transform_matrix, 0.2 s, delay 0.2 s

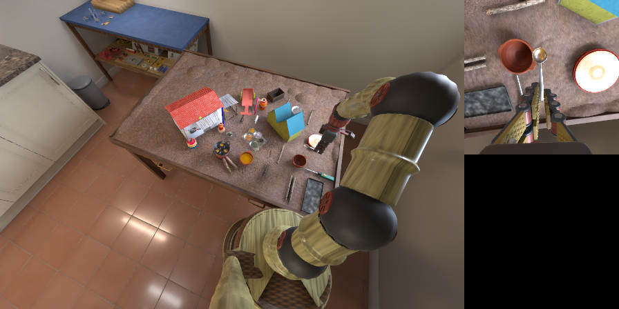R 529 -248 132, -9 -6 -99, 89 -46 -5, 7. Base. Head 4 62. Camera 42 193 934, 46 4 -89, 7 -100 0
matrix: 0.453 0.887 -0.088 0.529 0.886 -0.459 -0.062 -0.248 -0.096 -0.050 -0.994 0.132; gripper: 0.007
base: 0.000 0.000 0.000
head: 0.074 1.082

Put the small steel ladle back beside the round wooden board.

matrix: 0.359 0.933 0.004 0.606 0.933 -0.359 -0.012 -0.322 -0.009 0.008 -1.000 0.100; gripper: 0.000
head: 0.073 1.080
